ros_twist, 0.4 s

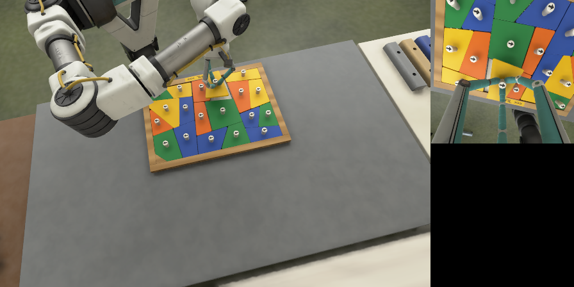R 396 112 67, 0 -1 -100, -60 -80 1, 10, tips 0 -11 199, 10 6 199, -9 6 199. Base. Camera 807 -151 700, -33 19 -92, 58 82 -4

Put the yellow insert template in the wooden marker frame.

twist: {linear: {x: -0.002, y: 0.021, z: -0.045}, angular: {x: 0.00, y: 0.00, z: 0.00}}
gripper: {position: 0.000}
thumb: {thumb_x: 0.000, thumb_y: 0.000, thumb_z: 0.000}
index: {index_x: 0.000, index_y: 0.000, index_z: 0.000}
middle: {middle_x: 0.000, middle_y: 0.000, middle_z: 0.000}
cmd_vel: {linear: {x: 0.000, y: 0.000}, angular: {z: 0.000}}
